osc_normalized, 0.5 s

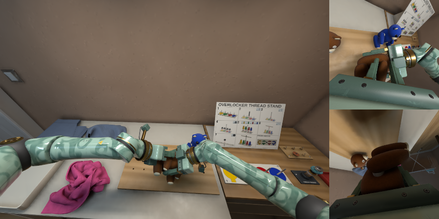R 390 6 141, 0 82 -58, -100 0 0, 74. L 395 -2 216, 32 -66 -69, -39 -75 53, 30. Base. Camera 142 4 657, 79 4 -62, 5 -100 0

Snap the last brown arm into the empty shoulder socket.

[-0.002, -0.007, -0.005, -0.009, 0.000, -0.002, -0.17, 0.016, 0.198, 0.181, 0.042, 0.001, 0.001, 0.45, 0.000, 0.000, 0.000]
